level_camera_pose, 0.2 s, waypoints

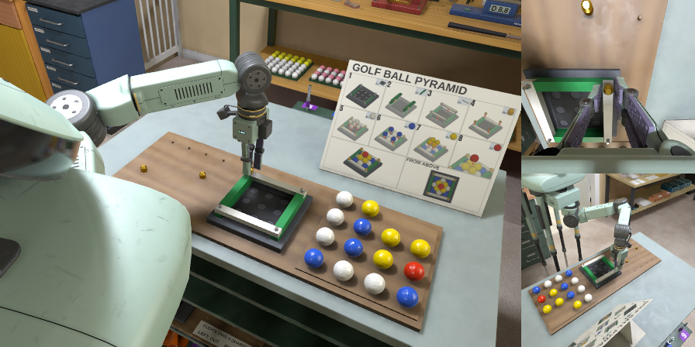R -1 624 781, 0 100 0, 46 0 89, 22. Base. Camera 703, 3 64 77, 100 -4 0
R500656445500600500546500589022 B500500500

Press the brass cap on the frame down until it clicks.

R500654447500600500546500589022
